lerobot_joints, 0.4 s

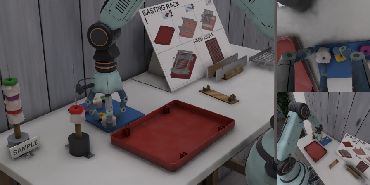R joints -21 34 103 -4 37 64, 453 181 35, 0 0 -100, 77 -64 0, 53, tips 0 -35 146, 30 17 146, -30 18 146. Torso joints 286. Base. Camera -360 940 618, 61 -67 -41, -74 -67 -1
{"j1.pos": -21.0, "j2.pos": 34.0, "j3.pos": 102.8, "j4.pos": -4.1, "j5.pos": 36.7, "j6.pos": 63.8, "grip.pos": 38, "thumb_x.pos": 0.0, "thumb_y.pos": -34.7, "thumb_z.pos": 146.4, "index_x.pos": 30.2, "index_y.pos": 17.4, "index_z.pos": 146.3, "middle_x.pos": -29.6, "middle_y.pos": 17.6, "middle_z.pos": 146.0, "t1.pos": 286.5, "forward.pos": 0.0, "left.pos": 0.0, "turn_left.pos": 0.0}

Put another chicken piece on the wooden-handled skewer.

{"j1.pos": -21.0, "j2.pos": 34.1, "j3.pos": 103.0, "j4.pos": -4.2, "j5.pos": 36.3, "j6.pos": 63.8, "grip.pos": 29, "thumb_x.pos": 0.0, "thumb_y.pos": -26.7, "thumb_z.pos": 146.4, "index_x.pos": 22.7, "index_y.pos": 12.9, "index_z.pos": 146.3, "middle_x.pos": -23.1, "middle_y.pos": 13.1, "middle_z.pos": 146.0, "t1.pos": 286.5, "forward.pos": -0.1, "left.pos": 0.0, "turn_left.pos": 0.0}
